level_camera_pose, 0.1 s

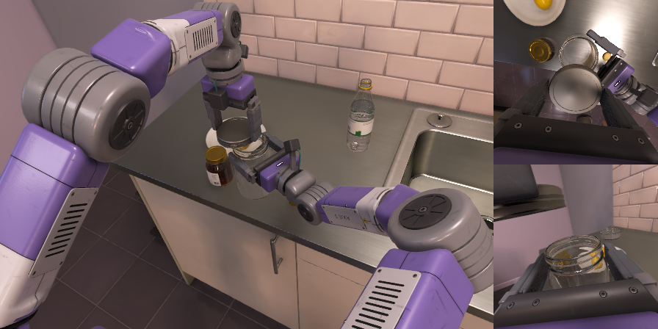R -58 544 612, -60 -2 80, 80 0 60, 94. L -79 448 576, 0 100 0, 86 0 -51, 89. Camera 1594, -9 69 71, 99 12 0
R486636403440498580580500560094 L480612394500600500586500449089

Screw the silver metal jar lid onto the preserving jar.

R485636403440498580580500560094 L480612394500600500586500449079
